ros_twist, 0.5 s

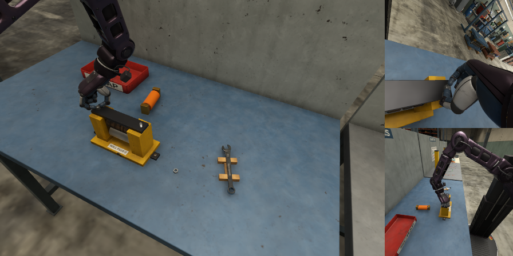R 158 -486 122, 0 -1 -100, 54 84 -1, 3, tips 15 27 90, 15 49 91, 6 37 60, -8 34 53, -18 33 48. Base. Camera -326 -208 573, 34 -60 -72, -84 -54 5

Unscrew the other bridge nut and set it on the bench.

twist: {linear: {x: -0.004, y: 0.004, z: 0.000}, angular: {x: -0.01, y: 0.02, z: 2.02}}
gripper: {position: 0.000}
thumb: {thumb_x: 0.000, thumb_y: 0.002, thumb_z: 0.000}
index: {index_x: 0.000, index_y: -0.002, index_z: 0.000}
middle: {middle_x: 0.000, middle_y: 0.000, middle_z: -0.006}
ring: {ring_x: 0.000, ring_y: 0.000, ring_z: -0.005}
little: {little_x: 0.000, little_y: 0.000, little_z: -0.006}
cmd_vel: {linear: {x: 0.000, y: 0.000}, angular: {z: 0.000}}
